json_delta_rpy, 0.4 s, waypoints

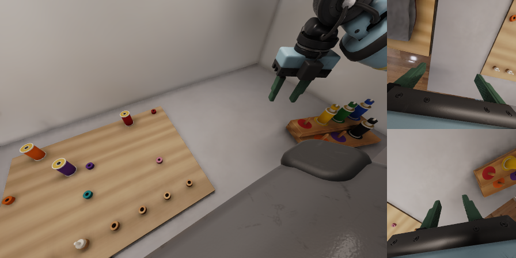R 368 -422 165, 0 0 -100, -56 -83 0, 48. L 352 507 181, 0 0 -100, 0 -100 0, 110. Base. Head -30 50. Camera 207 -38 419, 56 -32 -77, -50 -87 0

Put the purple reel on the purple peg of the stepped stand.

{"right": {"position": {"x": 62.5, "y": 137.4, "z": -4.9}, "rotation": {"roll": 0.2, "pitch": 0.0, "yaw": 0.0}}, "left": {"position": {"x": 0.1, "y": 0.1, "z": -0.1}, "rotation": {"roll": -0.1, "pitch": 0.0, "yaw": 0.0}}, "base": {"forward": -0.1, "left": 0.0, "turn_left": 0.0}, "head": {"pan": 0.1, "tilt": 0.0}}
